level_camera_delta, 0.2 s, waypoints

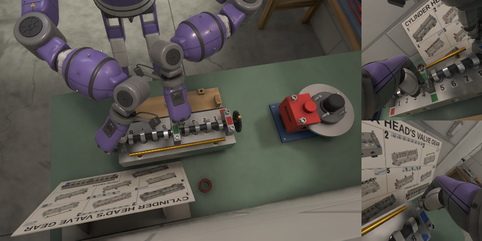R -167 708 187, 1 100 0, -74 0 -68, 0, tips 24 52 121, 16 57 125, 7 44 73, -10 40 64. L -1 710 278, 0 100 -1, -34 1 94, 0, tips 13 -36 123, 16 -56 126, 6 -44 64, -10 -43 56. Base. Camera 868, 2 93 36, 100 -3 0

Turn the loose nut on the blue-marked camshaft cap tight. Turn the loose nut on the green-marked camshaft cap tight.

R500500501500500500501t498528479i509461474m500500497r500500497 L500499501500500500501t510458476i509542472m500499499r500499500 B500500500
